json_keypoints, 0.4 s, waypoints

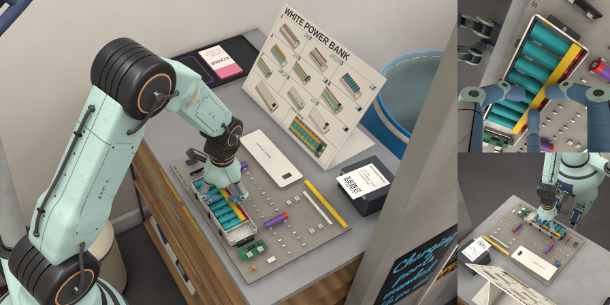R 391 147 40, 1 0 -100, 100 3 1, 31, tips 0 -21 133, 22 12 134, -21 12 133. Base. Camera 40 -531 1062, 32 59 -74, 88 -48 0
{"arm": {"points": [389.7, 146.6, 160.0, 364.8, 146.3, 39.8, 416.3, 147.8, 40.2], "thumb": [0.0, -21.4, 132.9], "index": [21.9, 12.3, 133.6], "middle": [-21.5, 12.2, 133.0]}, "base": [0.0, 0.0, 0.000]}

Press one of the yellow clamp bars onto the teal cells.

{"arm": {"points": [386.2, 144.0, 149.4, 365.0, 143.5, 28.9, 412.6, 144.9, 30.0], "thumb": [0.0, -21.1, 132.8], "index": [18.8, 10.8, 132.4], "middle": [-19.7, 11.1, 132.5]}, "base": [-0.5, -0.2, 0.000]}
